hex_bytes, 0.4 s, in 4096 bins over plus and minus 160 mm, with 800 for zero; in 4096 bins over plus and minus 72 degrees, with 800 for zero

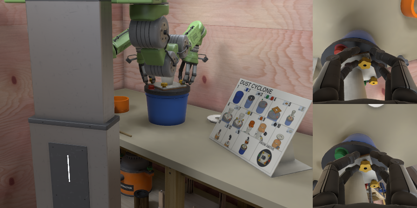R 146 384 1836, -20 98 -6, 27 0 -96, 22, tips 18 -18 146, 18 19 147, -18 23 147, -18 -21 147. L -38 385 1859, 20 98 5, -24 0 97, 22, tips 18 19 146, 18 -19 147, -18 -22 147, -18 22 147. Base. Camera 594, 0 27 96, 100 0 0

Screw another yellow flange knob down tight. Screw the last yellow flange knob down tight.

7C08A080F904803CCEFFF80087A7D38007217AC8007347B28008B87B47C78A78138FB80AC92FFF8007857CA8008CD7A58008C47A58007467A4800800800
